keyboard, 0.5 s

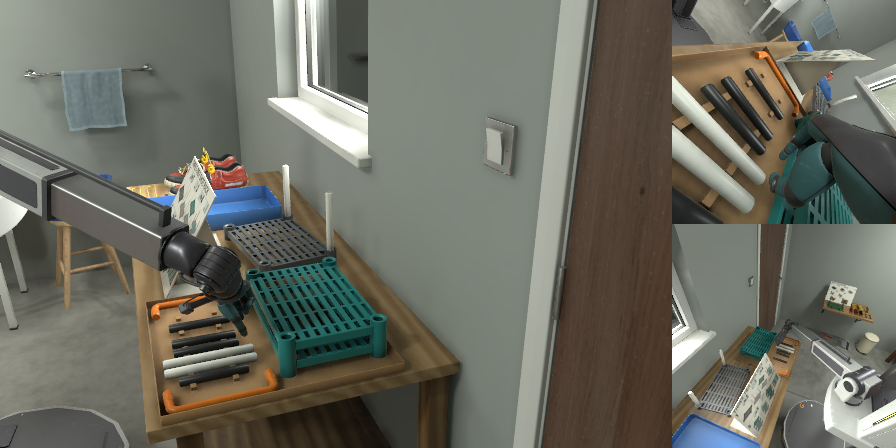R -215 670 1149, 31 94 12, -33 -1 94, 7, tips 15 29 122, 15 66 123, 6 36 87, -8 31 78, -18 32 70. Base. Camera 738, -1 36 93, 100 2 0

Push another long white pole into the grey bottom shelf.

> a2 f23 s7
